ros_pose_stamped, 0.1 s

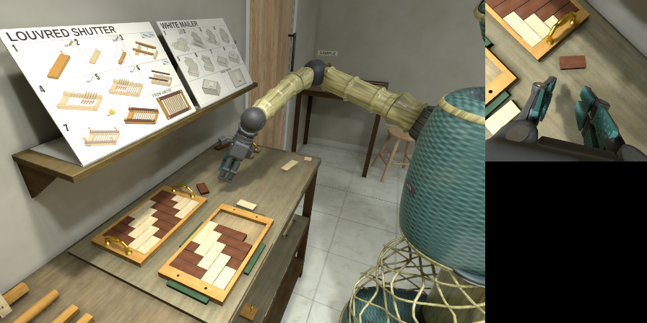R 795 -115 89, 42 7 -91, 17 -99 0, 45. Camera 617 797 634, 11 -87 -47, -99 -13 0
pose: {position: {x: 0.7950, y: -0.1151, z: 0.0885}, orientation: {x: -0.973, y: -0.082, z: -0.216, w: 0.020}}
gripper: {position: 0.0454}

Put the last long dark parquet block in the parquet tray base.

pose: {position: {x: 0.8070, y: -0.1694, z: 0.0893}, orientation: {x: -0.955, y: -0.135, z: -0.261, w: 0.038}}
